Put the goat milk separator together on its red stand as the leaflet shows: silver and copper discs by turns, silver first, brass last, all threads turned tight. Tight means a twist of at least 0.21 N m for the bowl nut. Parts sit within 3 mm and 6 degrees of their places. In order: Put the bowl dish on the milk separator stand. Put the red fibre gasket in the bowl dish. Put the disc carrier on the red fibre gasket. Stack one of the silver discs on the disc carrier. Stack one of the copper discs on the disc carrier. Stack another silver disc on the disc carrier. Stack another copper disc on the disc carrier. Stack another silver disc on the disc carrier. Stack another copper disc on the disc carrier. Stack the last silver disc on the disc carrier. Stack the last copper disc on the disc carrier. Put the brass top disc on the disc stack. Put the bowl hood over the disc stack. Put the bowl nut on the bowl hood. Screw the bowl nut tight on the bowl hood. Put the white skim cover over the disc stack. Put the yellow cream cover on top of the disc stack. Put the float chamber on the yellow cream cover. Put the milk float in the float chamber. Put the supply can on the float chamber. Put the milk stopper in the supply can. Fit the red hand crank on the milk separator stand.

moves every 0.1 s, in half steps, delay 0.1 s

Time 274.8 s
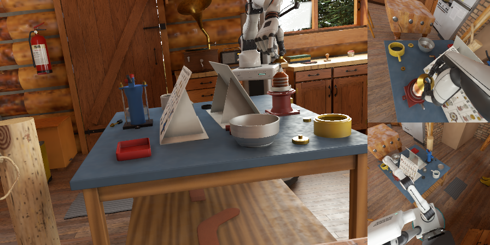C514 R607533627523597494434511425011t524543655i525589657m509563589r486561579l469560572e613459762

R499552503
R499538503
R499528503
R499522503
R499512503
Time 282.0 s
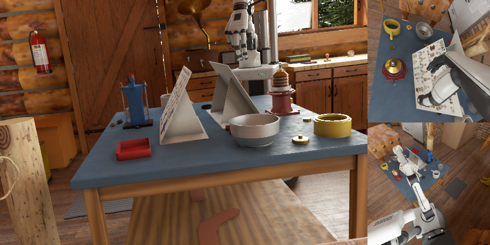C514 R570518652518595525455531416095t521509677i533626678m509626678r486557593l470556584e595457766

R420474575515474493500t500499500r500500501
R423472579512474492500
R426472580509472490500
R424474582507468489500
R422482581504462488500
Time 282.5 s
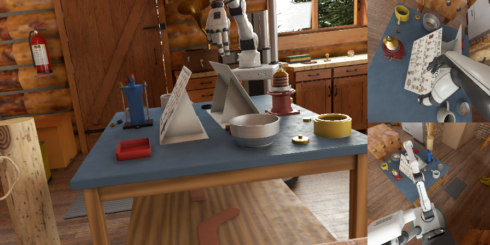C514 R551512671516591538477541412095t521509677i533625678m509625678r486557594l470555585e586455771

R421490579500456487500
R419502578492452488500
R417514572485452488500
R412526563480452490500
R416542545477456493500
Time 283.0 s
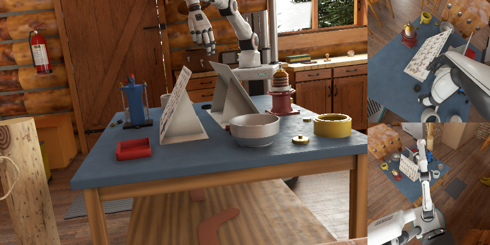C514 R526512693508593536524533409095t521509677i533625678m509625678r486557594l470555585e570455781

R428564518476472498500
R441582488479490501500
R456590468482502504500
R463592460483510506500
R465592457483516506500
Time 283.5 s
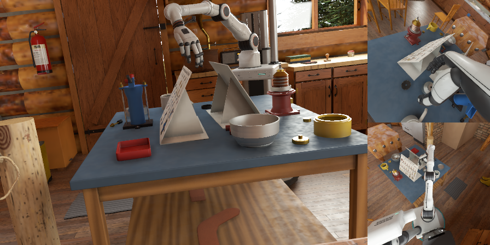C514 R509532692504598518539515409095t521509677i533625678m509625678r486557594l470555585e561462782

R463594458483520506500
R462592462484522508500
R463588466484522508500
R470572474485522505500
R477552482487518506500
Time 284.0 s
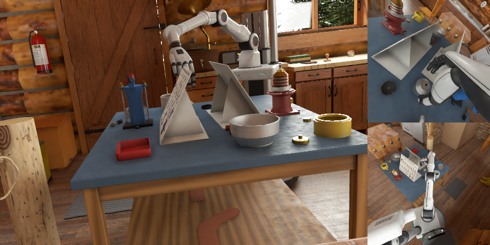C514 R498558681502600505521504402095t521509677i533625678m509625678r486557594l470555585e557470779

R486528490491510505500
R496512493
R501502497
R502500499
hold
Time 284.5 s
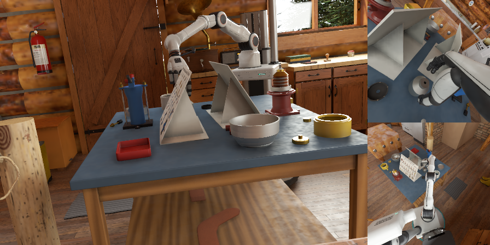C514 R495564679501600501515500401095t521509677i533625678m509625678r486557594l470555585e557471779

hold
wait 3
R504498499
hold
hold
hold
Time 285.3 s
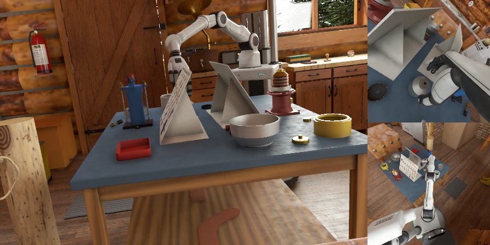C514 R496564678500600500515500401095t521509677i533625678m509625678r486557594l470555585e557471779

R502518499
R501542497501502502500
R499560498
R500564500
R501552502
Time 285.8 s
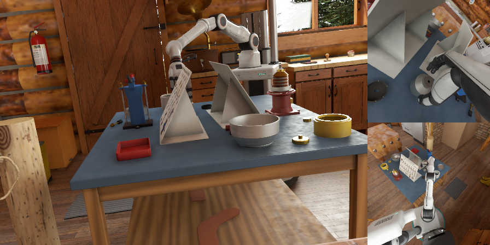C514 R495576677500600501514501401095t521509677i533625678m509625678r486557594l470555585e556476777

R501534502
R501514502
hold
hold
Rt500502500i500497500m500497500
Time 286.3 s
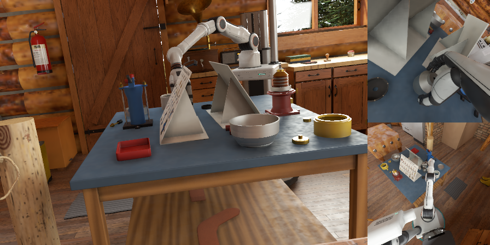C514 R495581678500600501514501401095t521509677i533625678m509625678r486557594l470555585e555478777

Rt500505500i500495500m500495500
Ri500495500m500495500
Rt500504500i500495500m500495500
Rt500504500i500495500m500495500
Rt500504500i500495500m500495500
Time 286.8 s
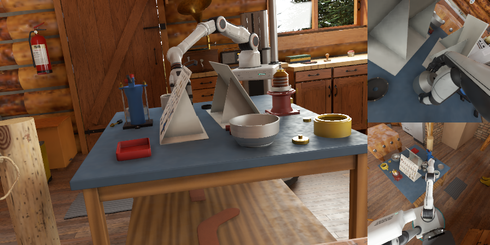C514 R495581678500600501514501401083t521514677i533618678m509618678r486557594l470555585e555478777

Rt500504500i500495500m500501500
Rt500504500i500495500m500502500
Rt500499500i501500500
Rt500503500i500499500m500497500r500500499l500500499
Rt500507500i500497500m500494500r500500496l500501497
Rt500510499i499495500m500494499r500500496l501500496
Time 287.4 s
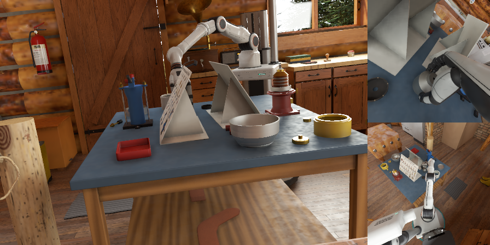C514 R495581678500600501514501401076t522517677i534614678m509616678r486557593l470555583e555478777

Rr500500496l501501496
Rt500511499i499494500m500494499r500500496l501501496
Rr500500496l501501496
Rr500501496l500501497
Rt501510499r500501496l500501497
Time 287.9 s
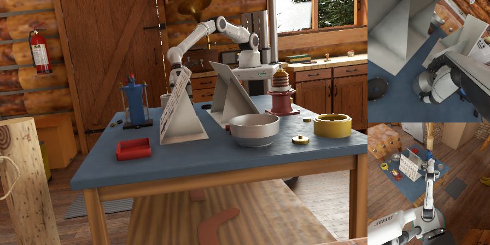C514 R495581678500600500514501401075t521518677i533613678m509615678r486557586l470557577e555478777

R501496502
R503482501i500495499r499501496l500501497
R503462503
R511436513500498500500
R520418527r500502499l500501499
